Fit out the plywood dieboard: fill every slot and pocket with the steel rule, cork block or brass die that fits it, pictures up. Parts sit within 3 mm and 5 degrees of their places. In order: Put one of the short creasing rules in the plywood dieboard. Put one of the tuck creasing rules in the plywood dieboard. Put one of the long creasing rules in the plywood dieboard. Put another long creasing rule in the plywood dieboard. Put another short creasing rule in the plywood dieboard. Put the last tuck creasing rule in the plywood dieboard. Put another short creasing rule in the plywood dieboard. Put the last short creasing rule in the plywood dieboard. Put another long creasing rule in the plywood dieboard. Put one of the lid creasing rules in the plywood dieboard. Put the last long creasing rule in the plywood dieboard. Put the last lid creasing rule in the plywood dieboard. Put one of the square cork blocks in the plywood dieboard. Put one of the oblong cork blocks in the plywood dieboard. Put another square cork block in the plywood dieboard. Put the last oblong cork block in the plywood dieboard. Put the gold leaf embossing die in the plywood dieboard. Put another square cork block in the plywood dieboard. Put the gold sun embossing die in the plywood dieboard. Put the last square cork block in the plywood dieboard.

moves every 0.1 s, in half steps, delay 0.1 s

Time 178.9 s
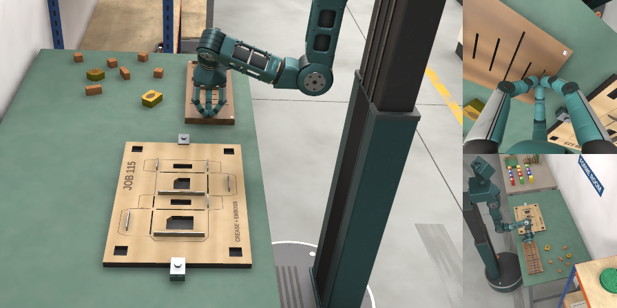C536 R495704581501600500506500400004t500488653i507504654m491505652e560659558

Rt500531479i467481467m536479469
R500498500t500534475i465480463m536479464
R500490500t500533476i465480465m536479464
R500480500
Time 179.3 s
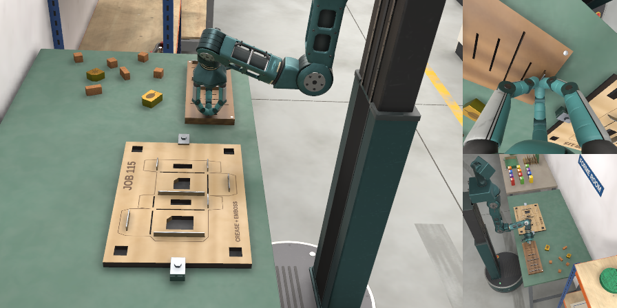C536 R495704581501600500506500400000t500490652i505503651m495503651e560659558

R500466500
R500456500
R497464495500498500500
R493478485500492500500
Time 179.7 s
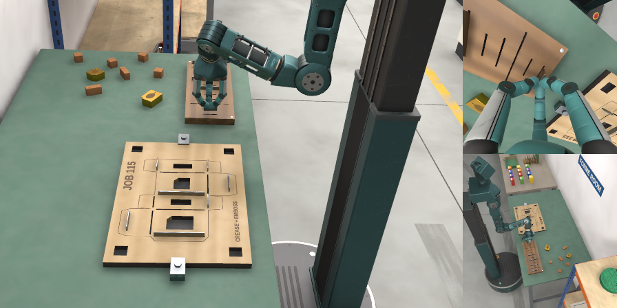C536 R495696581500600500506500400000t500490652i505503651m495503651e558659558

R486488462500476500500
R476492440500462500500
R469496415500448500500
R461498396500438500500
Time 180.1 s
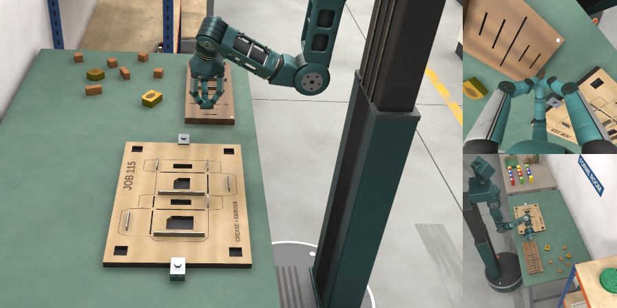C536 R492694573500600500521500402000t500490652i505503651m495503651e557659558

R459498386498434500500
R458500382498434500500
R461500380498436500500
R463500377498438500500
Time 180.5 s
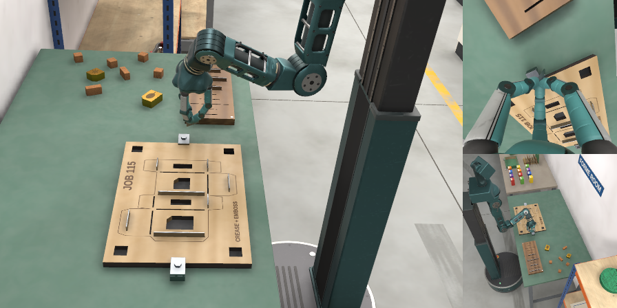C536 R483694547500600501567501426000t500490652i505503651m495503651e551659555

R464500375498440500500
R464500373498442500500
R466502372498444500500
R470504372498446500500
